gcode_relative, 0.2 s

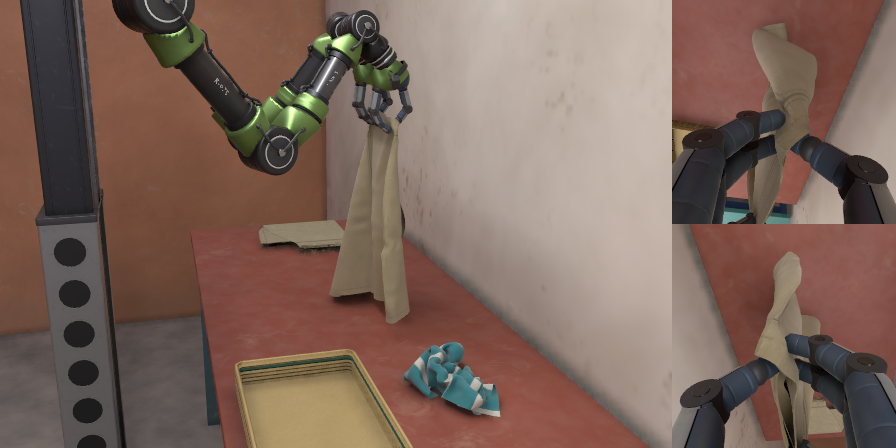R 608 -43 1308, 5 5 -100, -100 8 -4, 0, tips 0 -6 142, 12 8 145, -12 9 145. L 613 99 1309, 4 -6 -100, 99 12 4, 0, tips 0 6 142, 12 -8 145, -12 -8 145. Base. Camera 63 -1580 1539, 25 93 -28, 97 -26 0

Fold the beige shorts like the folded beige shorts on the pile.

T2 G91 G1 X0.0 Y0.0 Z0.0 A0.0 B0.0 C0.0 S0.1
